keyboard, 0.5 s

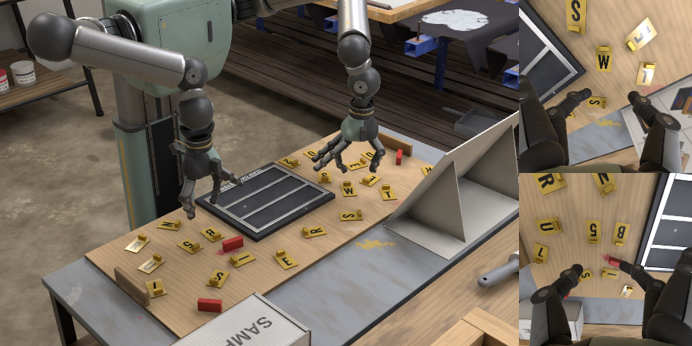R -152 852 1303, 1 100 1, 62 -1 78, 55, tips 0 -44 145, 23 103 129, 0 29 147, -23 103 129. L 219 879 1497, -4 100 0, 100 4 4, 55, tips 0 44 145, 23 -103 129, 0 -29 147, -23 -103 129. Base. Camera 987, -2 51 86, 100 3 0

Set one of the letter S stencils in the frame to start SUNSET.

R> a96 f48 s44 q4 x26 thumb 0 15 0 middle 0 -3 0 L> d2 f23 s72 j1 x26 thumb 0 -14 0 middle 0 3 0
